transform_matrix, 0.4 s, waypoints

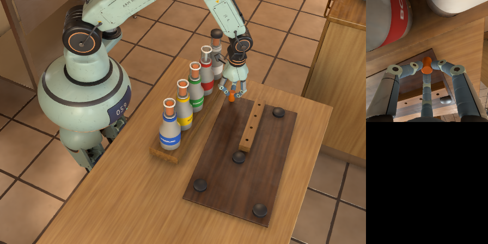R 429 263 54, 0 0 -100, 76 65 0, 20, tips 0 -18 146, 16 9 146, -16 9 146. Base. Camera 725 -801 1145, -28 59 -76, 90 44 1
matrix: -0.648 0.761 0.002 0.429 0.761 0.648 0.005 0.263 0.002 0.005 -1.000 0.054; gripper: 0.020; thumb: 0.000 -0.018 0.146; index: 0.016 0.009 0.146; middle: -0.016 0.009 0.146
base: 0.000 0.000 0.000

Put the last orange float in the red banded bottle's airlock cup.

matrix: -0.648 0.762 0.003 0.429 0.762 0.648 -0.001 0.263 -0.002 0.001 -1.000 0.114; gripper: 0.005; thumb: 0.000 -0.011 0.143; index: 0.007 0.003 0.141; middle: -0.006 0.003 0.142
